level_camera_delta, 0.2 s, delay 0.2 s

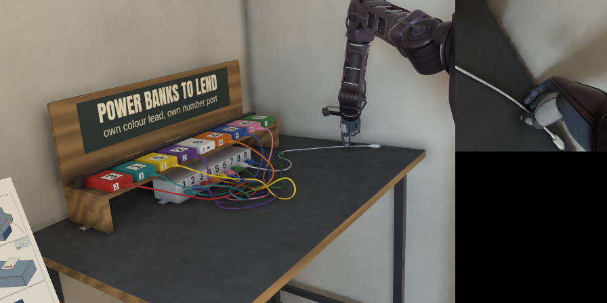R 353 470 1554, 0 100 0, 19 0 98, 15, tips 13 26 105, 20 53 105, 5 54 105, -8 34 55, -18 33 50. Base. Camera 1322, -2 29 96, 100 9 0

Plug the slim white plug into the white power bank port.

R500501500500500500489t500506500i500495500m500495500r500500500l500500501 B500500500
